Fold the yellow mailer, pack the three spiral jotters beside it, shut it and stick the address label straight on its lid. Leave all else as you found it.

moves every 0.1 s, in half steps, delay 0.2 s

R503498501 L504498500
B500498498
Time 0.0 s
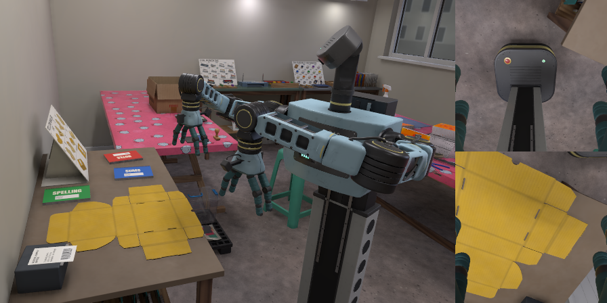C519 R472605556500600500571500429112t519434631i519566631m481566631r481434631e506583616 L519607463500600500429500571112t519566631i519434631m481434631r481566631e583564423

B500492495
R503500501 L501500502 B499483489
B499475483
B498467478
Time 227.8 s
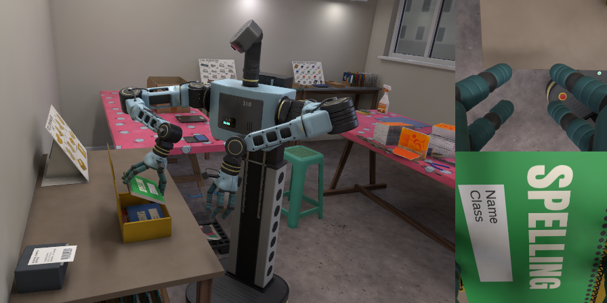C519 R431646553459590483417456466112t518429627i519572627m481572627r481429627e406582620 L500640506476597490462500593030t519523631i519477631m481476631r481523631e584557504

hold
R501498502
L501500502
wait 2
R500510483
R499524464499500503500
R498542462501500497500e509512467
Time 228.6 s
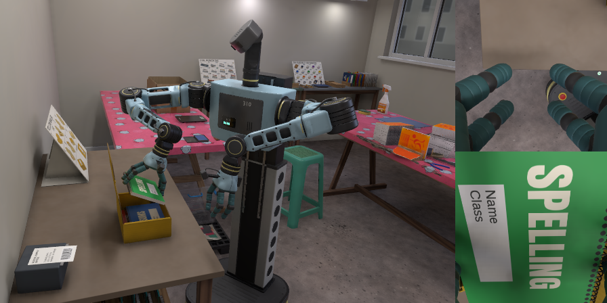C519 R431646553459590483417456466112t518429627i519572627m481572627r481429627e406582620 L500640506476597490462500593030t519523631i519477631m481476631r481523631e583557504

R501556474504500488500e509516477
R500560489506500483500e505518492
R502558499506500481500e504518499 L501498504
R501550502503500486500e503518501
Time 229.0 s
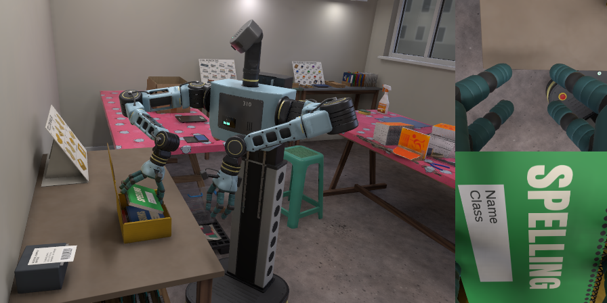C519 R431654548462591485415459466112t518429627i519572627m481572627r481429627e407584615 L500640505476597490462500593030t519523631i519477631m481476631r481523631e583557504

R501542504
R501532504
R503522501t500522506i500459508m500458508r500530507
R503512501500500500500t500507503i500487505m500486505r500510504
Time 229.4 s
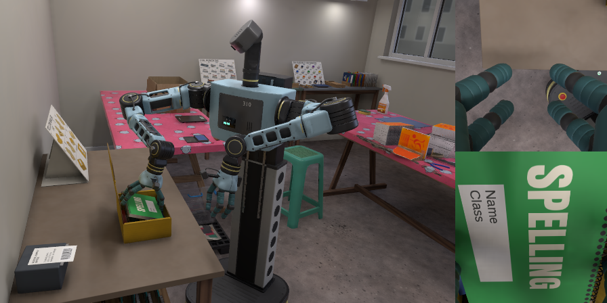C519 R431663548469594488412467465112t518429627i519572627m481572627r481429627e408587615 L500640506476597490462500593030t519523631i519477631m481476631r481523631e583557504

Rt500499499i500501499m500501499r500499499
Rt500497498i500503498m500503498r500497498
Rt500496497i500504497m500504497r500496497
Rt500497498r500497498
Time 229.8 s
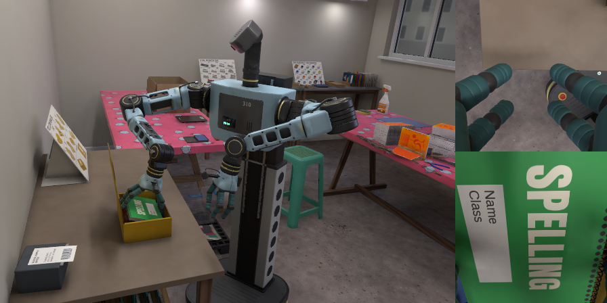C519 R431665548469594488412467465112t518427626i519574626m481574626r481426626e408589615 L500640506476597490462500593030t519523631i519477631m481476631r481523631e583557504

Ri500504498m500504498
Rt500497498i500504497m500504497r500497498
Ri500505497m500505497
Rt500496498i500505497m500505497r500497498
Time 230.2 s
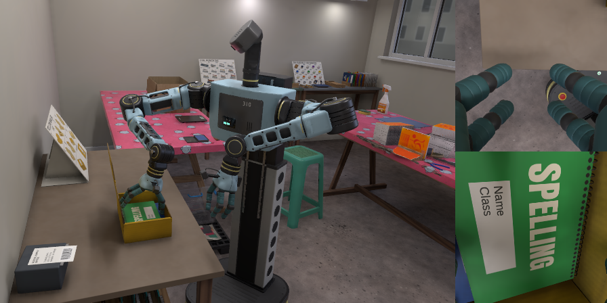C519 R431665548469594488412467465112t518426625i519575625m481575625r481425625e408589615 L500640506476597490462500593030t519523631i519477631m481476631r481523631e583557504

Rt500496498r500497498
Ri500505498m500505498r500496498
Rt500496498i500505497m500505497
hold
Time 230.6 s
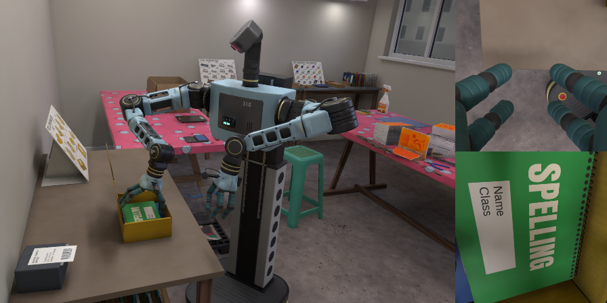C519 R431665548469594488413467465112t518424624i519576624m481576624r481424624e408589615 L500640506476597490462500593030t519523631i519477631m481476631r481523631e583557504

hold
R501488502499500503500t500499500i500497502m500498502r500501501
R499478503498500505500t500507504i500485507m500485507r500514506
R499466503498500505500t500516506i500472510m500473510r500526509
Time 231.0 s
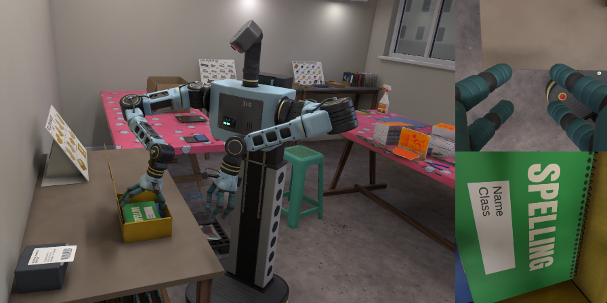C519 R431665548469594487413466465112t518423624i519578623m481578623r481423624e408589615 L500640506476597490462500593030t519523631i519477631m481476631r481523631e583557504

R499458503498500505500t500519507i500468509m500468509r500531509
R503446503t500523508i500466508m500466508r500534508
R508438503501500502500t500500501i500507499m500507499r500493499
R522438507503500492500
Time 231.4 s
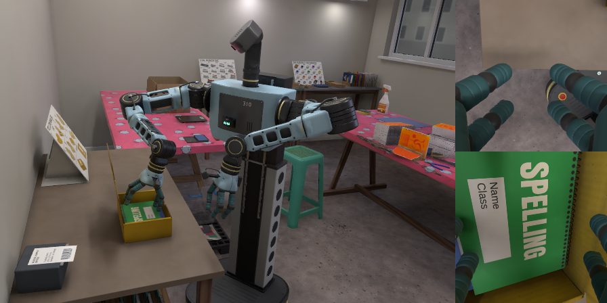C519 R431659548466593486414463465097t518439630i519552633m481552633r481447633e407587615 L500640506476597490462500593030t519523631i519477631m481476631r481523631e583557504

R534446511507500485500t500494498i500516496m500516496r500484496
R546458514510500477500m500506497e499480496
R556472517512500474500t500505500i500499499m500499499r500502499
R561490520512500474500i500497499m500497499r500504500
